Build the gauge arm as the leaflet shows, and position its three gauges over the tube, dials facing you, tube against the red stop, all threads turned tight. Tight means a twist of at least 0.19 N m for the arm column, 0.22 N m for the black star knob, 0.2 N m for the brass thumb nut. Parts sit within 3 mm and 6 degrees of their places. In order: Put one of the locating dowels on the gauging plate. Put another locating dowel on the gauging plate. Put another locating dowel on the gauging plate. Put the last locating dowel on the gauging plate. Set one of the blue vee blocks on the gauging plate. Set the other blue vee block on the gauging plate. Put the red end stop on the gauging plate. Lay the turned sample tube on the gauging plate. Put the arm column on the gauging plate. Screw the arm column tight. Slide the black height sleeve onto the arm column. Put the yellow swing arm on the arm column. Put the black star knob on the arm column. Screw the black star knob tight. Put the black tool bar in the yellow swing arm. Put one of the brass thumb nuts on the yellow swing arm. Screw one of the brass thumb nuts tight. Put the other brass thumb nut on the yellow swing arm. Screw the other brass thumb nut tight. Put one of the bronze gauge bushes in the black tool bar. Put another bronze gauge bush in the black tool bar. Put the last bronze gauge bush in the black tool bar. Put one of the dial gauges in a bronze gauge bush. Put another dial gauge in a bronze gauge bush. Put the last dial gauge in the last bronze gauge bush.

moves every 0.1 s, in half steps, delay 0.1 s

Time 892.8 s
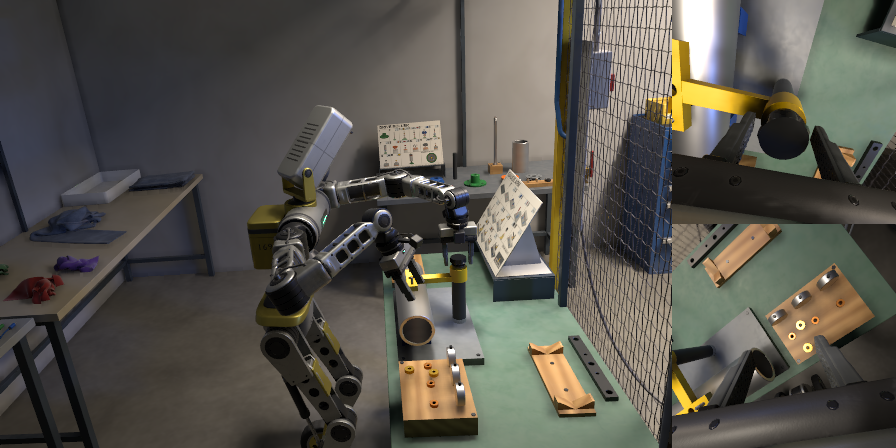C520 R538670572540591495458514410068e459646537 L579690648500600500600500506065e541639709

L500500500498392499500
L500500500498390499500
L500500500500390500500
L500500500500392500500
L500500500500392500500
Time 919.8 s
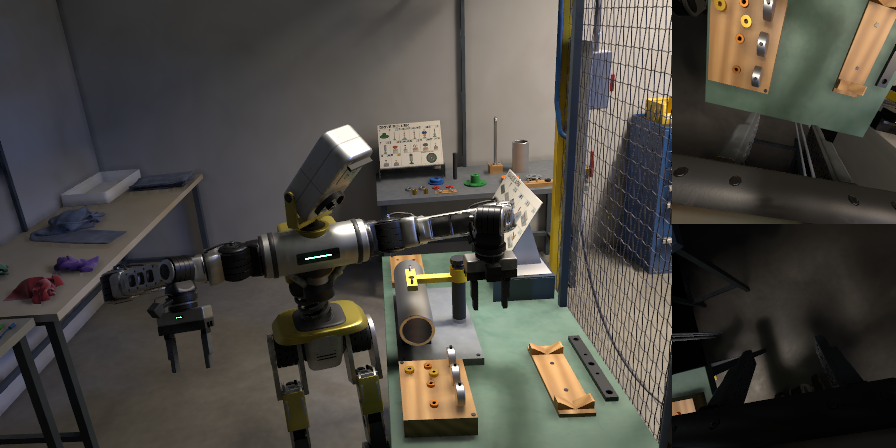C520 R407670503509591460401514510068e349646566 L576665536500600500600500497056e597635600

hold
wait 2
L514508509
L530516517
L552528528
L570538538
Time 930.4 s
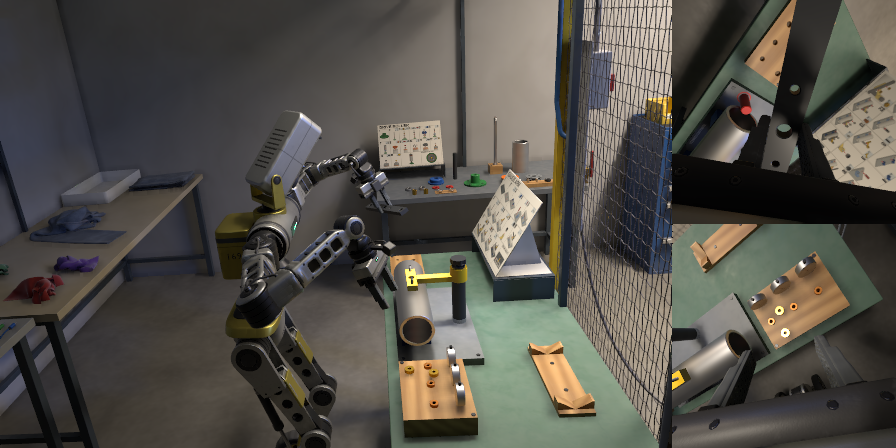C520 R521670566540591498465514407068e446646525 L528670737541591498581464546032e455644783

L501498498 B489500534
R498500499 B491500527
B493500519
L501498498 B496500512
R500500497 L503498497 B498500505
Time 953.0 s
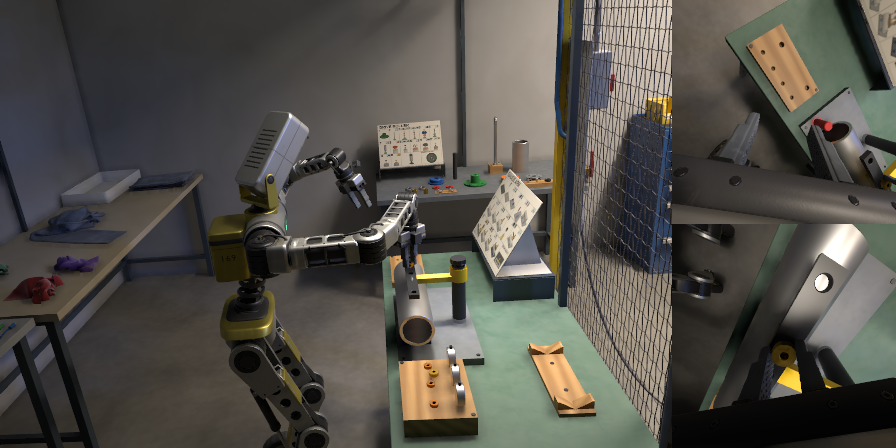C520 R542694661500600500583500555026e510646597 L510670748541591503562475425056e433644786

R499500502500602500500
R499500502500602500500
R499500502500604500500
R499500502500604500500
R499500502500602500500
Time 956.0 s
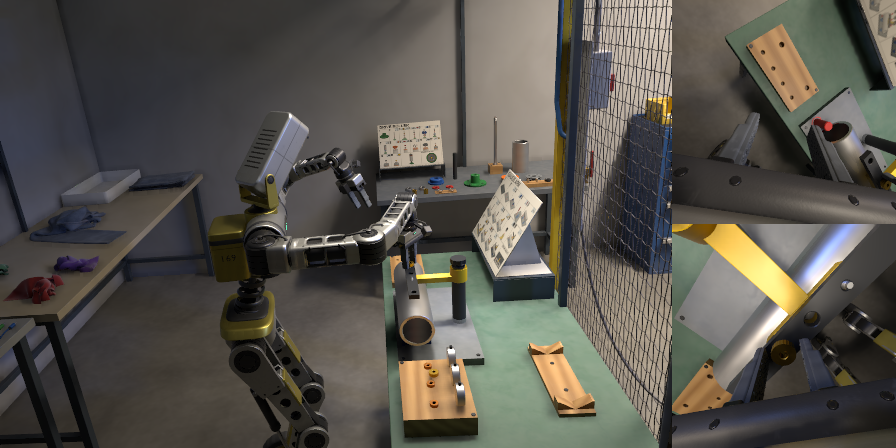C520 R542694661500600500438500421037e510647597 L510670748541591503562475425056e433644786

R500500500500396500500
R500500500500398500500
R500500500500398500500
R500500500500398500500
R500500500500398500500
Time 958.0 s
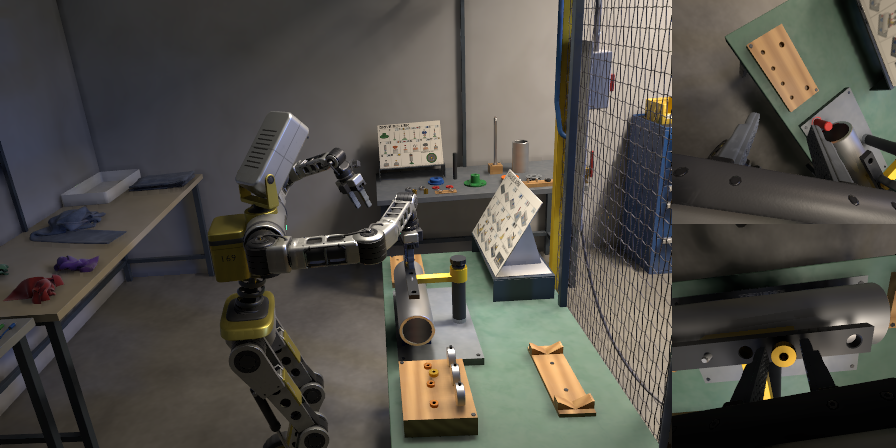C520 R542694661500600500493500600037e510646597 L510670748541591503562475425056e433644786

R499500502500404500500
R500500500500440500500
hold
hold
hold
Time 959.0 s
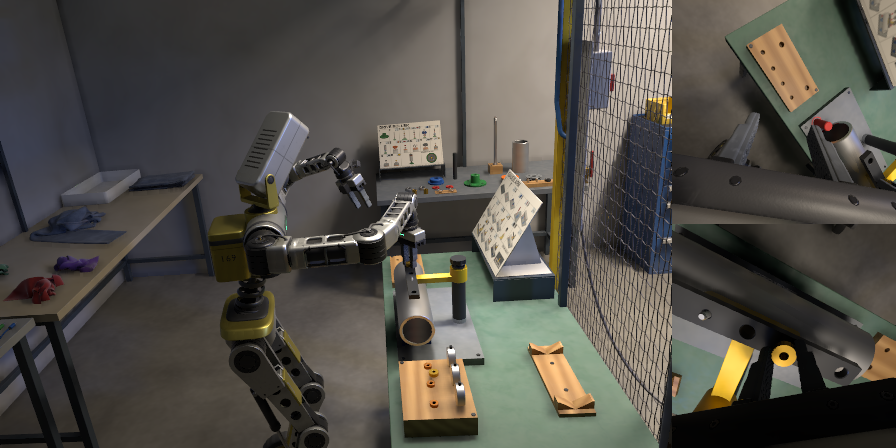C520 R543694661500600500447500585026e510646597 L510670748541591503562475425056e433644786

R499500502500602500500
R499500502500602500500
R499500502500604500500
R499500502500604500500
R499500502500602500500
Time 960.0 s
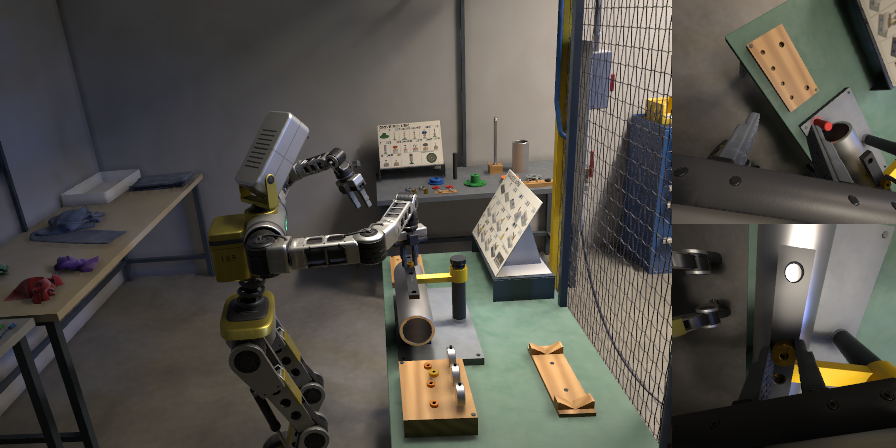C520 R543694661500600500598500521026e510646597 L510670748541591503562475425056e433644786

R499500502500604500500
R499500502500602500500
R499500502500602500500
R499500502500602500500
R499500502500602500500
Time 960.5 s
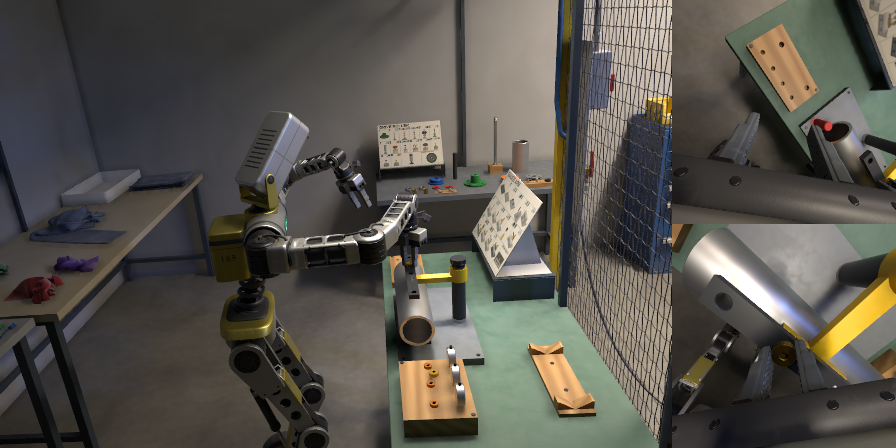C520 R543694661500600500579500438026e510646597 L510670748541591503562475425056e433644786

R499500502500602500500
R499500502500604500500
R499500502500604500500
R499500502500602500500
R499500502500602500500
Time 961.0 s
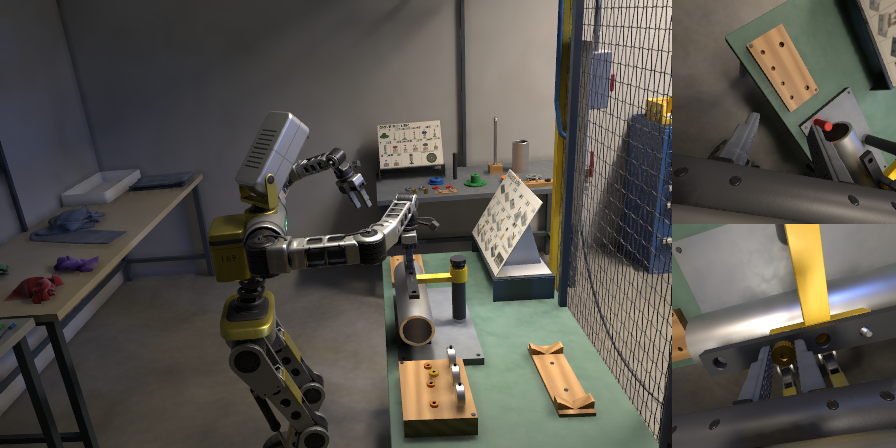C520 R543694661500600500484500401026e510647597 L510670748541591503562475425056e433644786

R499500502500602500500
R499500502500602500500
R499500502500602500500
R499500502500604500500
R499500502500596500500
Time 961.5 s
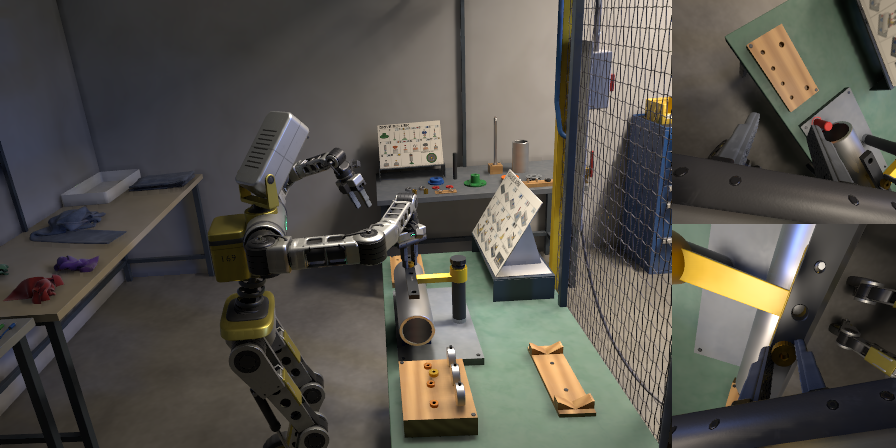C520 R543694661500600500410500457026e510647597 L510670748541591503562475425056e433644786

R499500502500560500500
hold
hold
hold
R499500502500484500515
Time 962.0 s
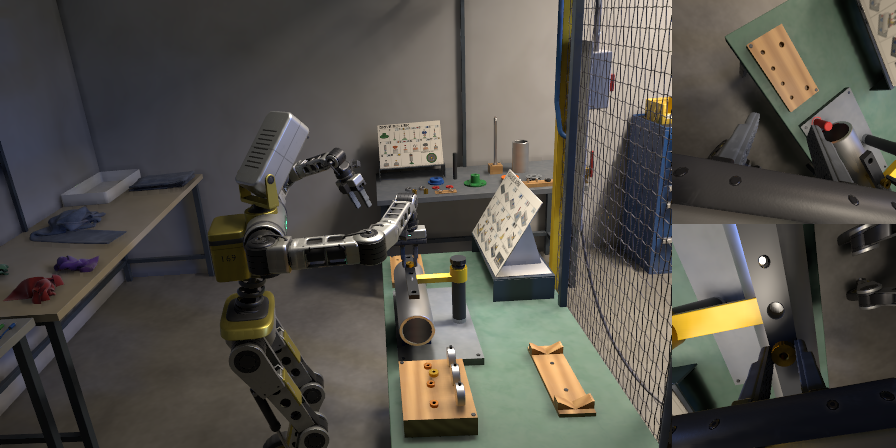C520 R543695661500600500400500502026e510647597 L510670748541591503562475425056e433644786

R499500502500466500511
R500500500500434500500
R501500498500404500500
R501500498500392500500
R500500500500390500500
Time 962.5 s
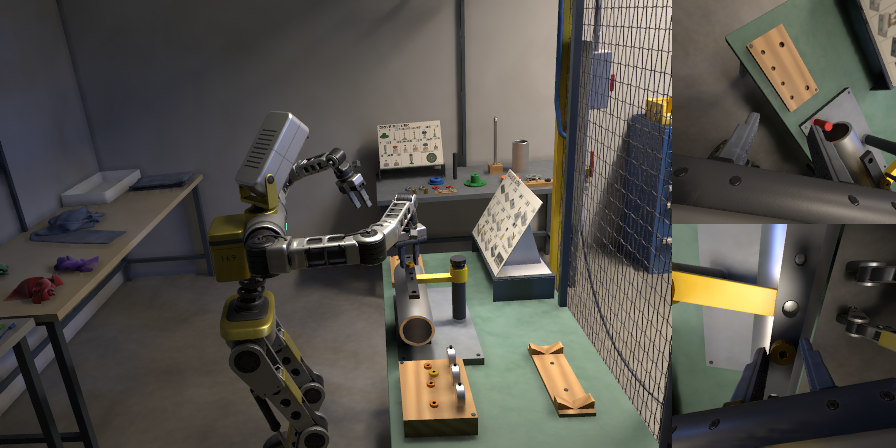C520 R542695661500600500410500456037e510647597 L510670748541591503562475425056e433644786

R500500500500390500500
R500500500500390500500
R500500500500390500500
R500500500500390500500
R500500500500390500500
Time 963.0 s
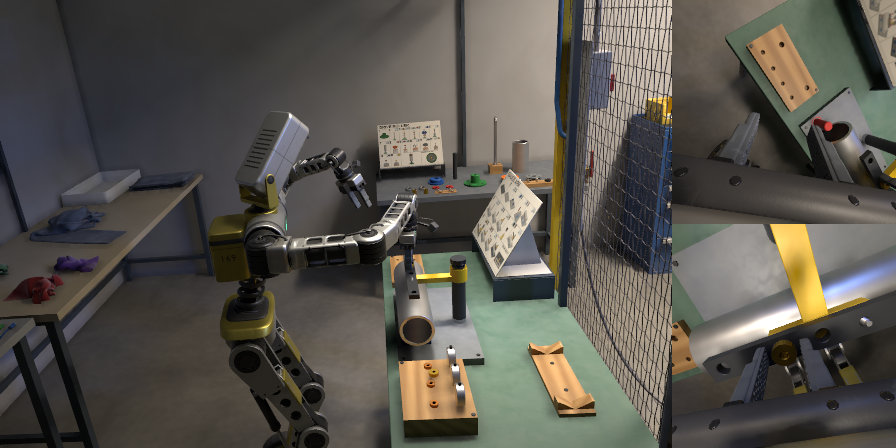C520 R542695661500600500482500402037e510647597 L510670748541591503562475425056e433644786

R500500500500388500500
R500500500500388500500
R500500500500390500500
R500500500500390500500
R500500500502390501500
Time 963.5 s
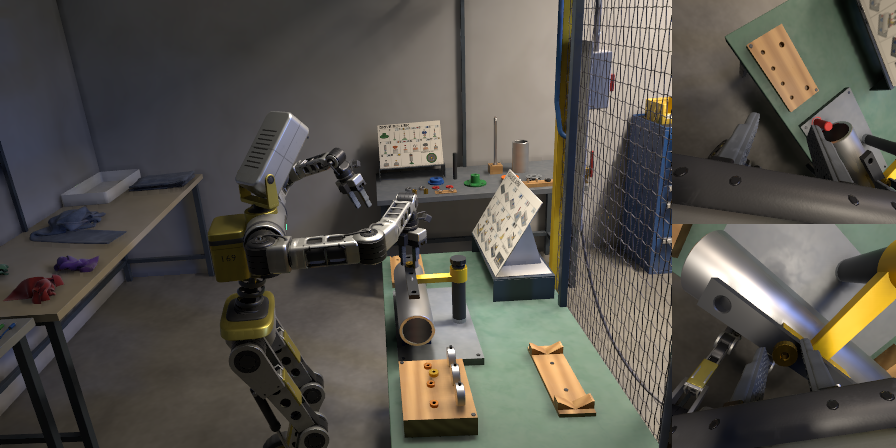C520 R542695661500600500582500443037e510647597 L510670748541591503562475425056e433644786

R500500500502390501500
R500500500500390500500
R500500500500390500500
R500500500500390500500
R500500500500388500500
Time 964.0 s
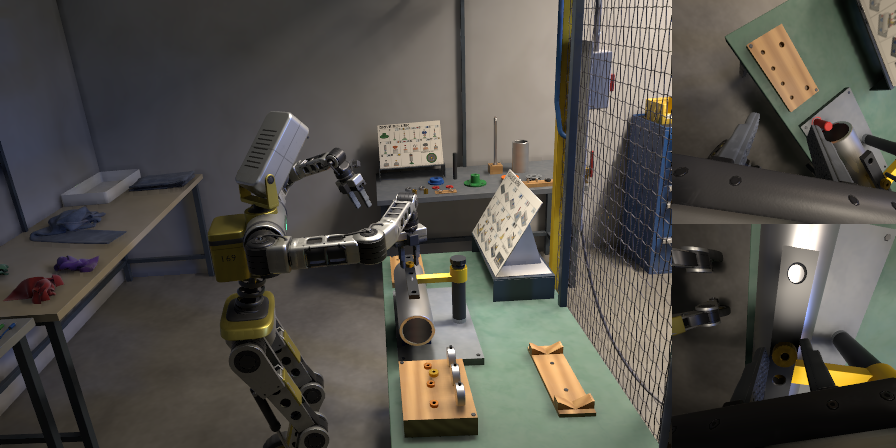C520 R542695661500600499591501542037e510646597 L510670748541591503562475425056e433644786

R500500500500388500500
R501500498500390500500
R501500498500390500500
R500500500500390500500
R500500500500390500500
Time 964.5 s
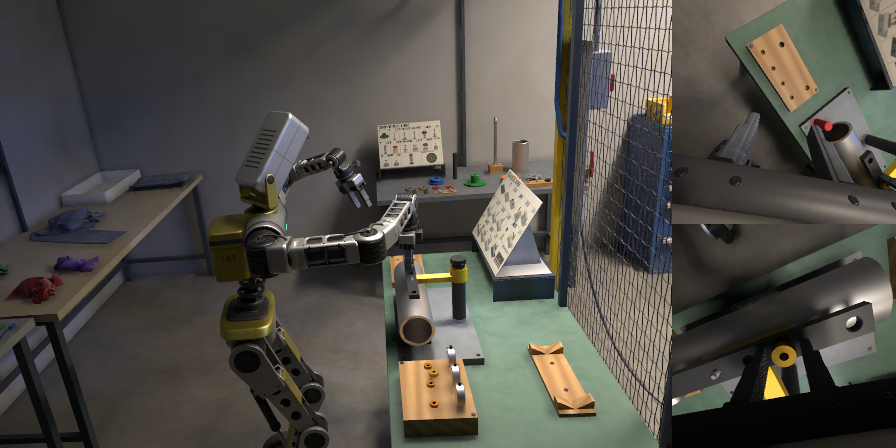C520 R542695661500600499509501600037e510646597 L510670748541591503562475425056e433644786

R500500500500390500500
R500500500500398500500
R500500500500436500500
R500500500500476500500
hold
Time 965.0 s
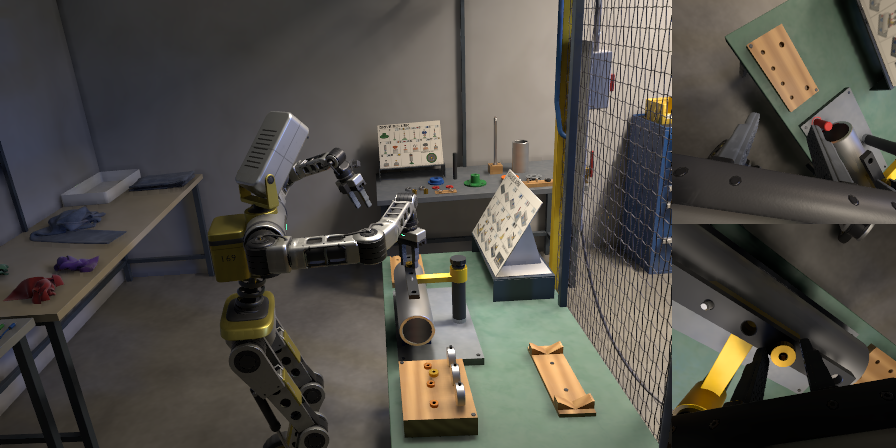C520 R542695661501600500428500570037e510646597 L510670748541591503562475425056e433644786

hold
R500500500500516500476
R500500500500534500500
R499500502500562500500
R499500502500588500500
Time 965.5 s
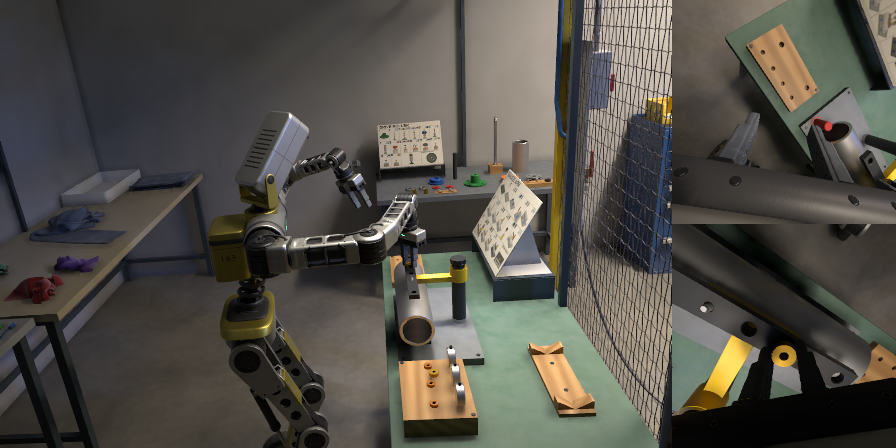C520 R543695661501600500433501574026e510646597 L510670748541591503562475425056e433644786

R499500502500600500500
R499500502500604500500
R500500500500604500500
R500500500500602500500
R499500502500602500500
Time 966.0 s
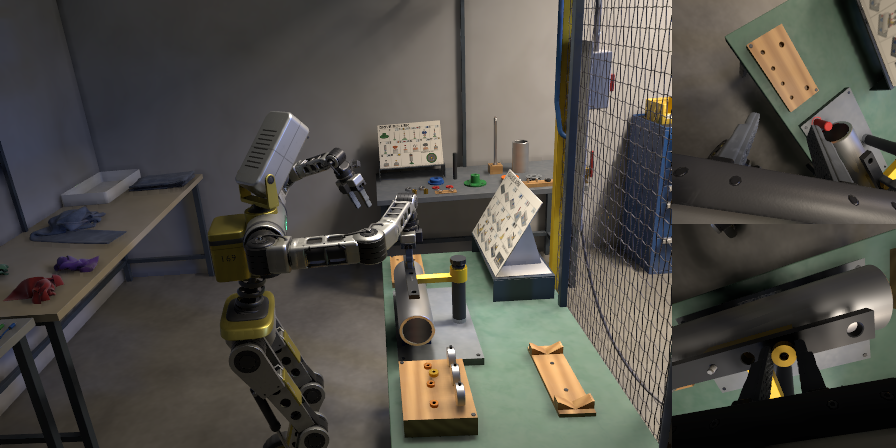C520 R542695661500600499521501598026e510646597 L510670748541591503562475425056e433644786

R499500502500602500500
R499500502500602500500
R499500502500604500500
R499500502500604500500
R499500502500602500500
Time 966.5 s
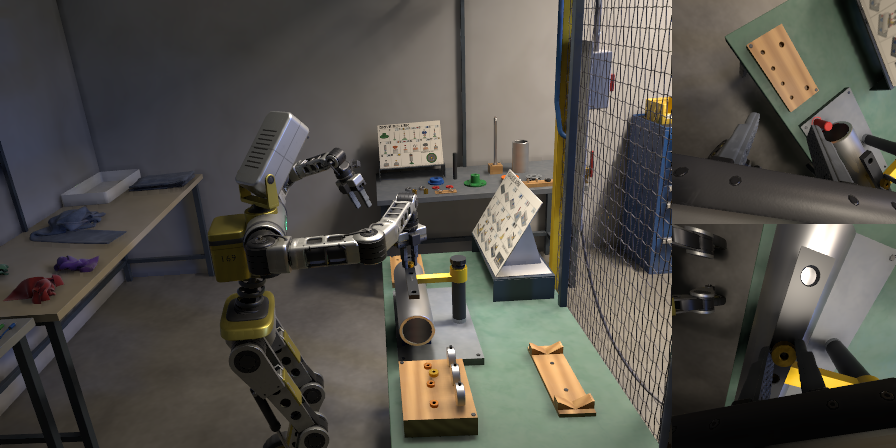C520 R543695661500600499592500538026e510646597 L510670748541591503562475425056e433644786

R499500502500602500500
R499500502500602500500
R499500502500602500500
R499500502500602500500
R499500502500604500500
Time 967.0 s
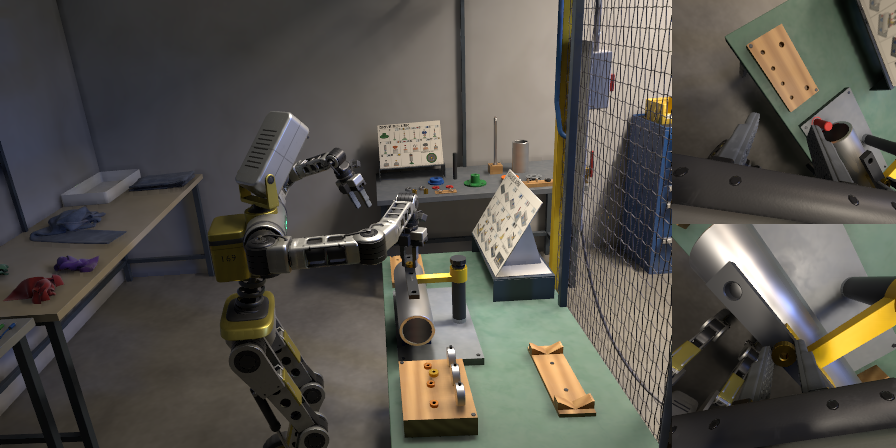C520 R543695661500600500584500446026e510647597 L510670748541591503562475425056e433644786

R499500502500604500500
R499500502500602500500
R499500502500602500500
R499500502500602500500
R499500502500602500500
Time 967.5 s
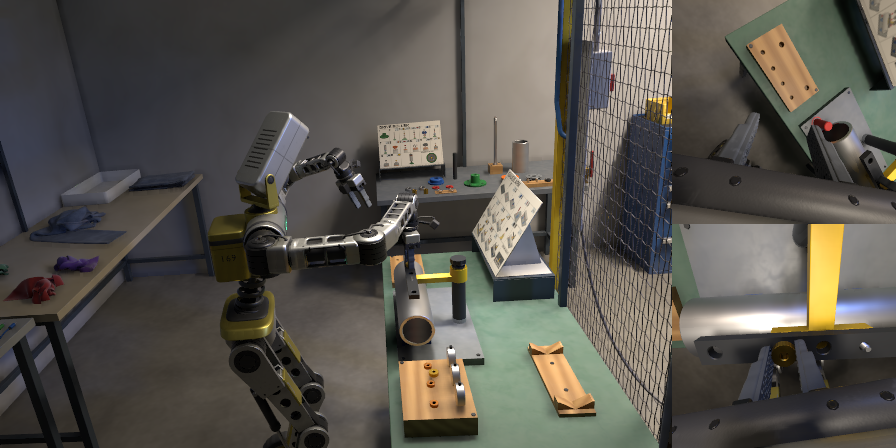C520 R543695661500600500503500400026e510647597 L510670748541591503562475425056e433644786

R499500502500602500500
R499500502500604500500
R499500502500604500500
R499500502500602500500
R499500502500602500500
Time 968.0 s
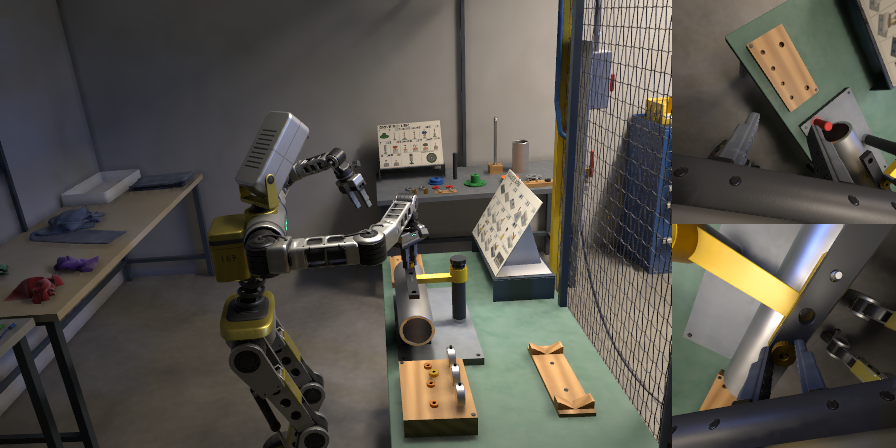C520 R543695661500600500419501441026e510647597 L510670748541591503562475425056e433644786

R499500502500596500500
R499500502500560500500
hold
hold
hold
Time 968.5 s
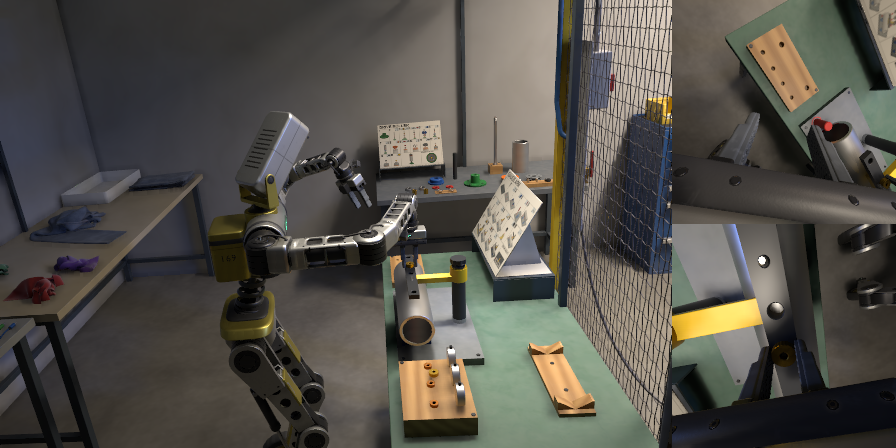C520 R543695661501600500400501502026e510647597 L510670748541591503562475425056e433644786

R499500502500486500515
R499500502500466500511
R500500500500436500500
R501500498500410500500
R501500498500400500500
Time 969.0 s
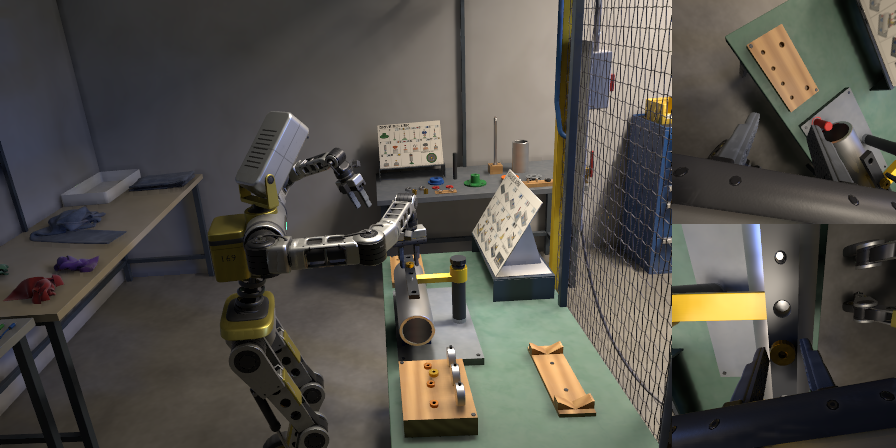C520 R542695661500600500401501484037e510647597 L510670748541591503562475425056e433644786

R501500498500398500500
R500500500500398500500
R500500500500398500500
R500500500500398500500
R500500500500398500500
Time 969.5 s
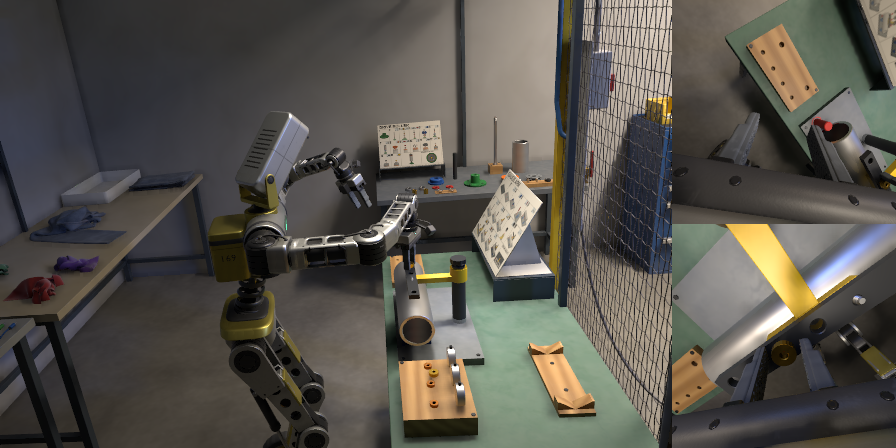C520 R542695661500600501463500407037e510647597 L510670748541591503562475425056e433644786

R500500500501396498500
R500500500501396498500
R500500500500398500500
R500500500500398500500
R500500500500398500500
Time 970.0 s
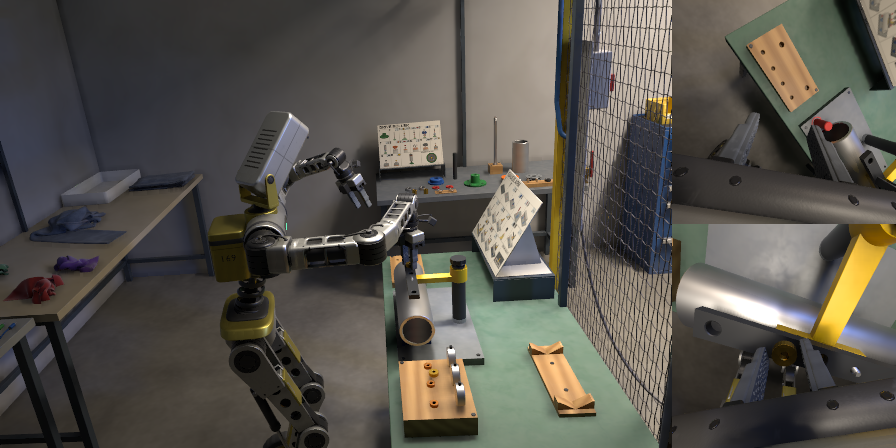C520 R542695661500600501548501412037e510647597 L510670748541591503562475425056e433644786

R500500500500398500500
R500500500500398500500
R500500500500398500500
R500500500500396500500
R500500500500396500500
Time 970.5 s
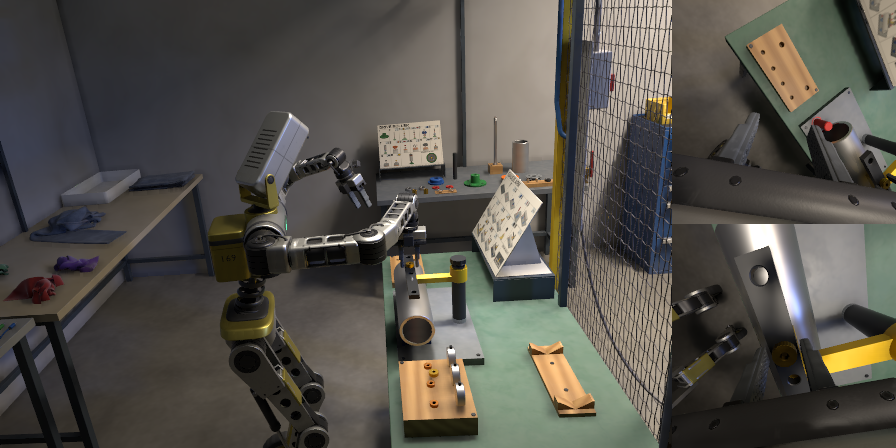C520 R542695661499600500600501499037e510647597 L510670748541591503562475425056e433644786

R500500500500398500500
R500500500500398500500
R500500500500398500500
R500500500500398500500
R501500498500398500500
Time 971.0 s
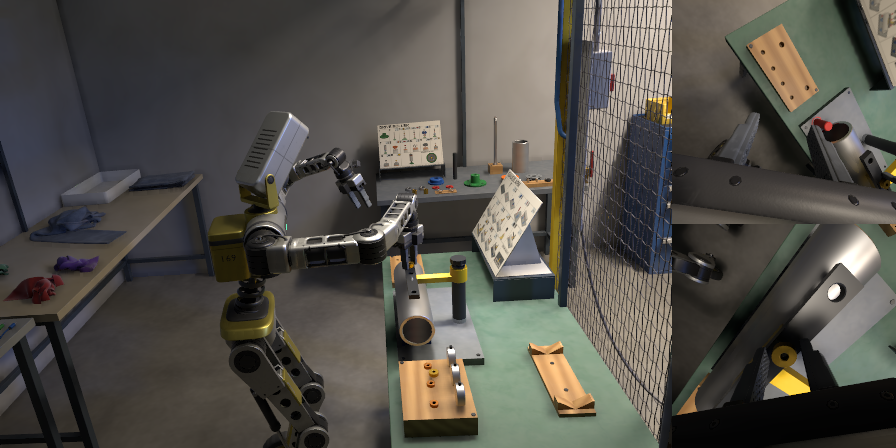C520 R542695661500600499557501582037e510647597 L510670748541591503562475425056e433644786

R501500498500398500500
R500500500500396500500
R500500500500396500500
R500500500500398500500
R500500500500406500500
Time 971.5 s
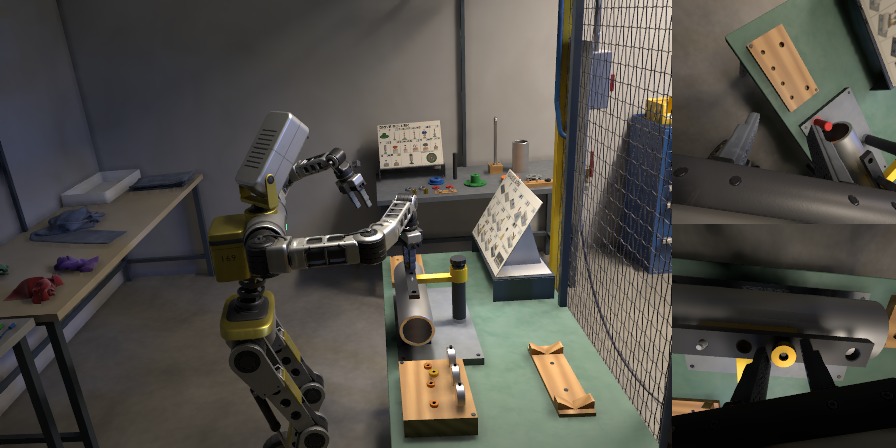C520 R542695661500600500465500594037e510646597 L510670748541591503562475425056e433644786

R500500500500440500500
hold
hold
hold
R500500500500514500476
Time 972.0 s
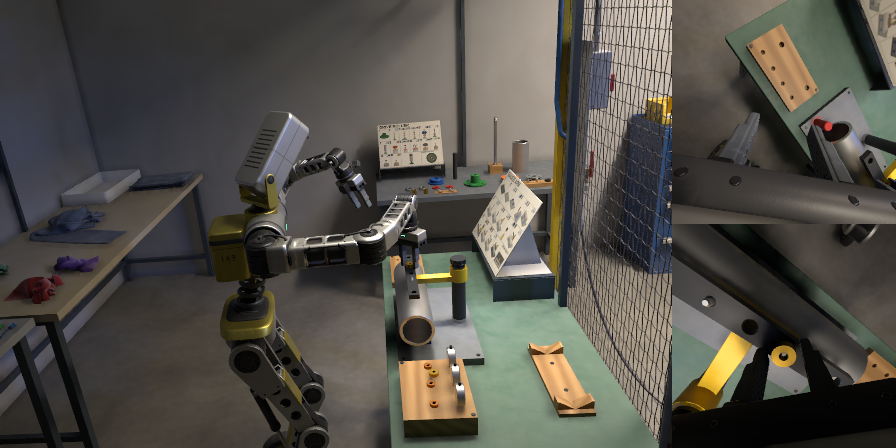C520 R542695661501600500427500568037e510646597 L510670748541591503562475425056e433644786

R500500500500534500500
R500500500500562500500
R500500500500588500500
R500500500500600500500
R500500500500604500500
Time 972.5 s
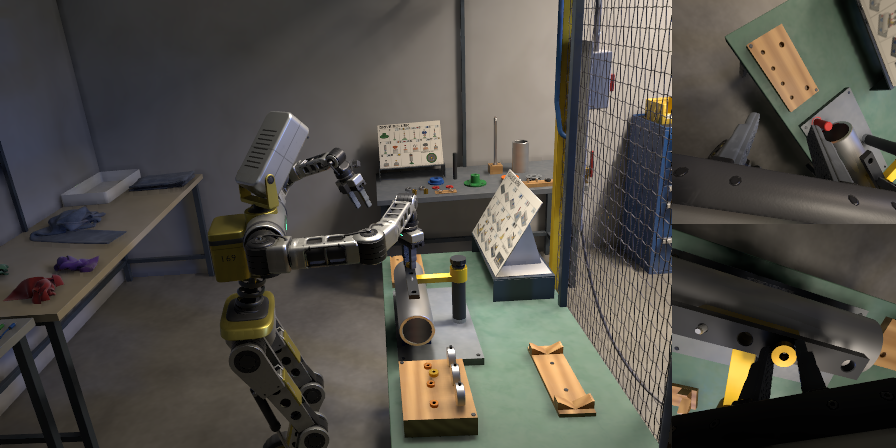C520 R542695661501600500463500593026e510646597 L510670748541591503562475425056e433644786

R500500500500604500500
R500500500500602500500
R500500500500602500500
R500500500500602500500
R500500500500602500500
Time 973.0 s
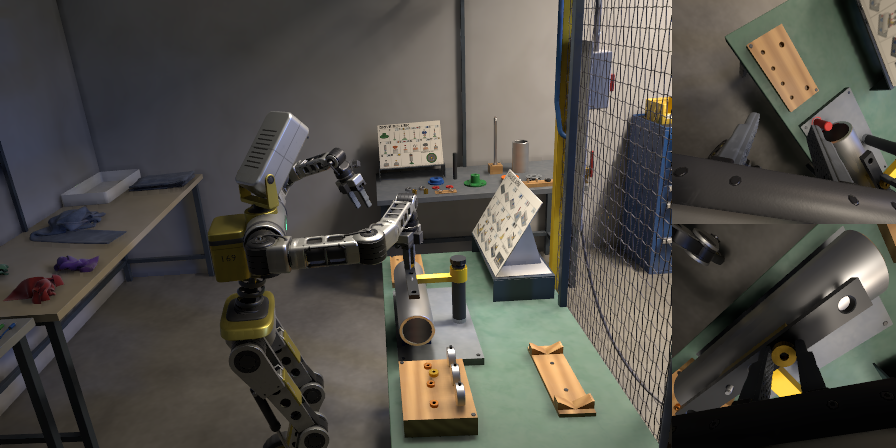C520 R542695661500600499556500583026e510647597 L510670748541591503562475425056e433644786

R500500500500604500500
R500500500500604500500
R500500500500602500500
R500500500500602500500
R500498500500602500500
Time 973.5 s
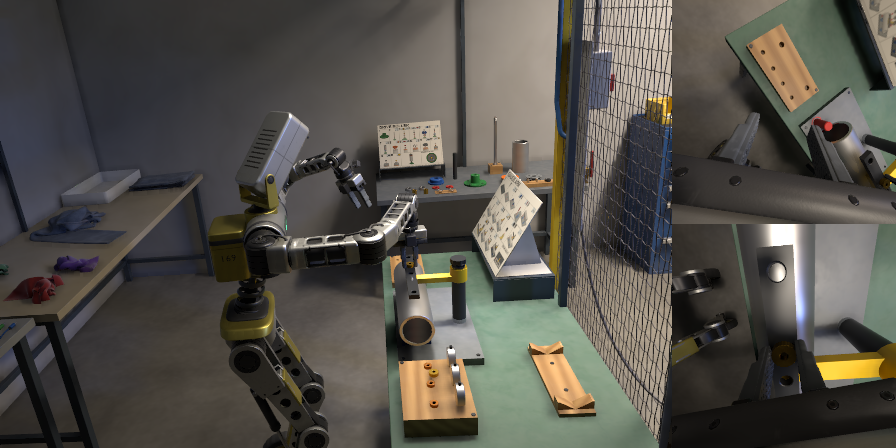C520 R543695661500600500600500501026e510647597 L510670748541591503562475425056e433644786

R500498500500602500500
R500498500500604500500
R500498500500604500500
R500498500500602500500
R499498502500602500500
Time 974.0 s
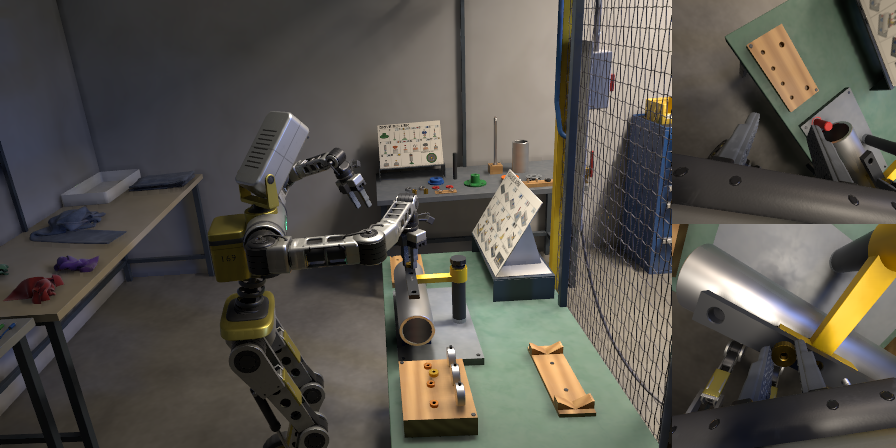C520 R543695661500600500557500418026e510647597 L510670748541591503562475425056e433644786

R499498502500604500500
R500498500500604500500
R500500500500604500500
R500500500500604500500
R500500500500604500500
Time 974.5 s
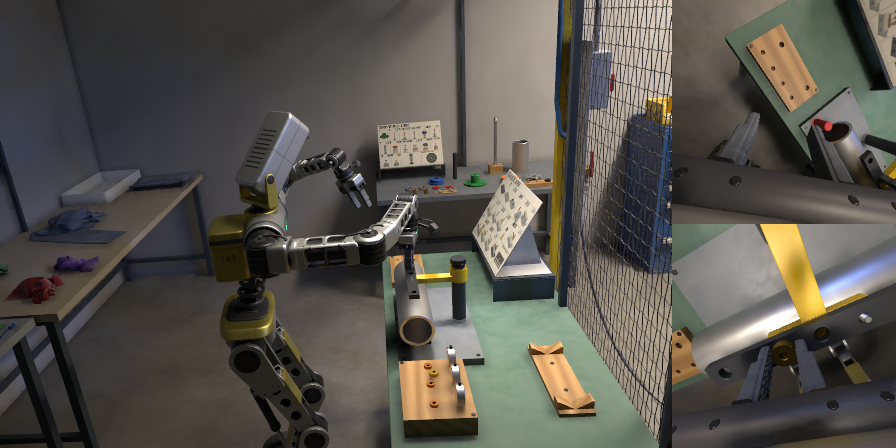C520 R543695661500600500475500403027e510647597 L510670748541591503562475425056e433644786

R500500500500606500500
R500500500500606500500
R500500500500604500500
R500500500500598500500
R500500500500562500500
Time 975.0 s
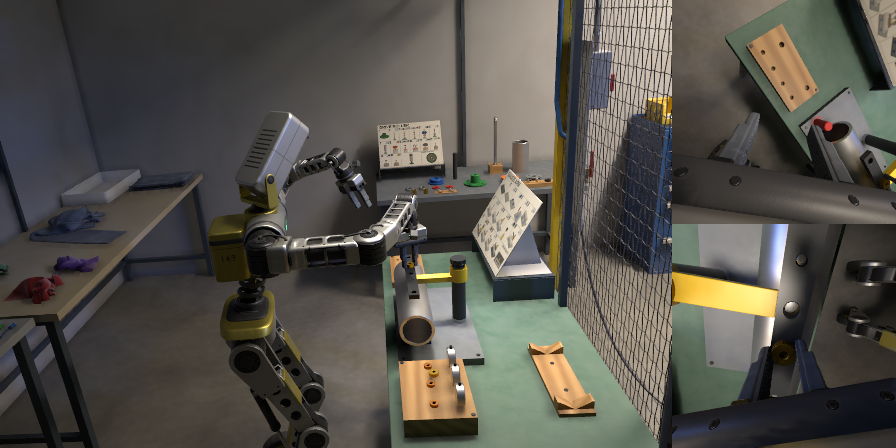C520 R543695661501600500403501475027e510647597 L510670748541591503562475425056e433644786

hold
hold
hold
R500500500500502500514
R500500500500502500511
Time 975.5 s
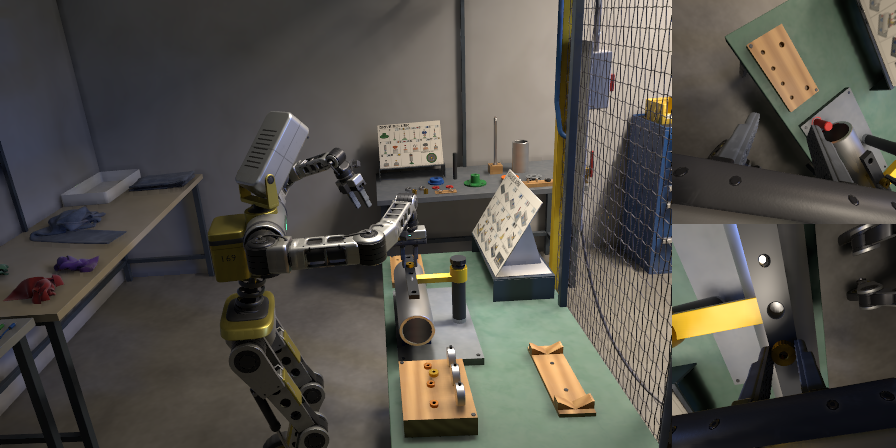C520 R543695661501600500400501502026e510647597 L510670748541591503562475425056e433644786

hold
hold
R500500500500480500500
R500500500500444500500
R500500500500420500500
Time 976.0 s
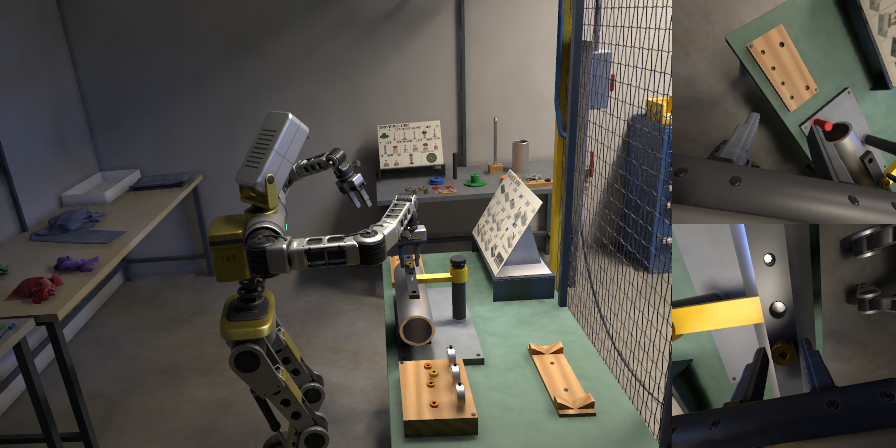C520 R543695661501600500400501496037e510647597 L510670748541591503562475425056e433644786

R500500500500412500500
R500500500500410500500
R500500500500410500500
R500490500500432500500
R500472500500468500500
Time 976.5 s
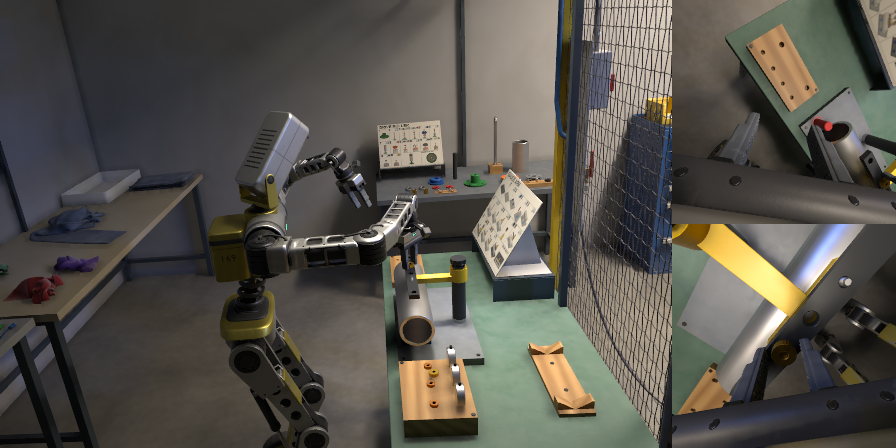C520 R542695661500600500438500421037e510647597 L510670748541591503562475425056e433644786

R499452492500488500500
R501434474500488500500
R502438447500482500500
R502460416500476500500
R502484398500470500500
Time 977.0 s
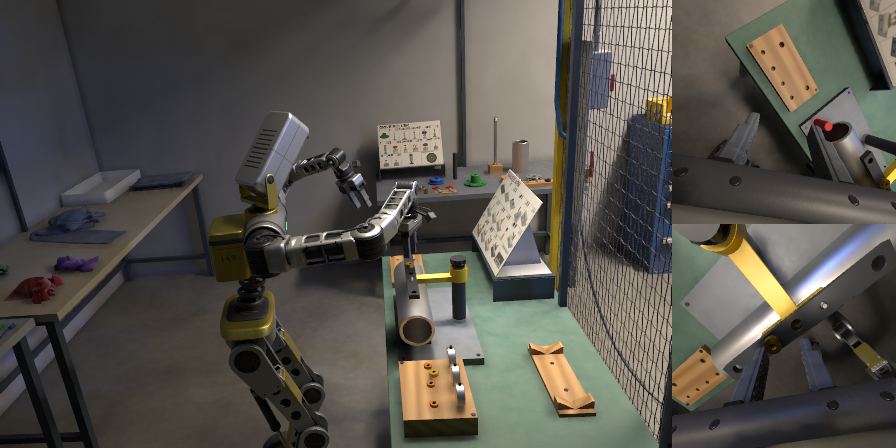C520 R543681653500600501454501411037e510641592 L510670748541591503562475425056e433644786

R503502396500466500500
R503512403499464502507
R502516413499462502500
R503518422500462500500
R502520429500462500500
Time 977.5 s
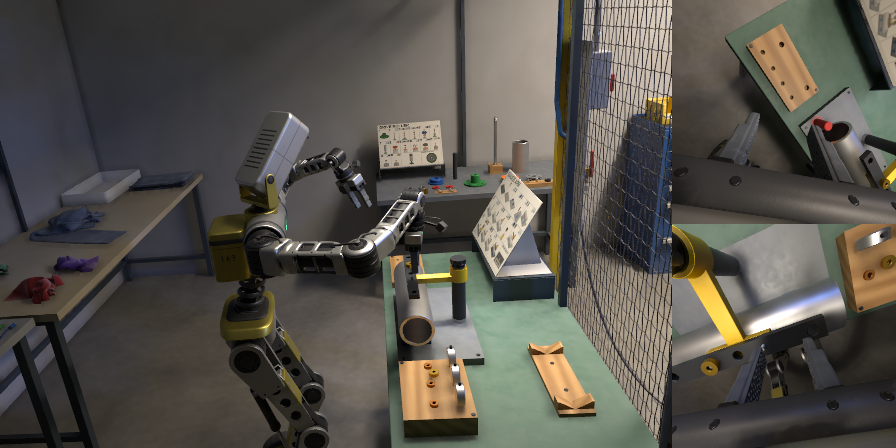C520 R544682629500600501482501402044e504643570 L510670748541591503562475425056e432644786

R502522432499462502500
R503524437500462500500
R503526440500462500500
R502528442498462499500
R500530440498462499500
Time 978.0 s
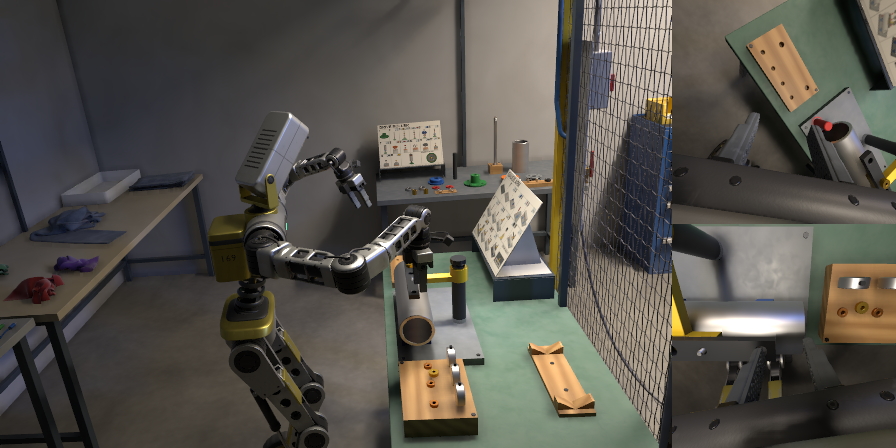C520 R545689609500600501522501402044e497647558 L510670748541591503562475425056e432644786

R500532440500462500500
R503534440500462500500
R504540439500462500500
R503544434500462500500
R501548430500462500500
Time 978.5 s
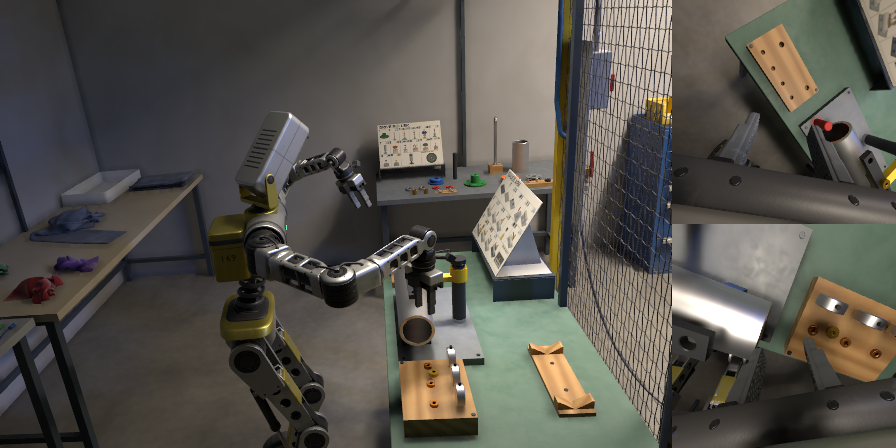C520 R545699592500600501555501416044e489651549 L510670748541591503562475425056e433644786

R502554426500462500500
R503564422500464500500
R503576424500468500500
R501584436498472499500
R502578454498478499500
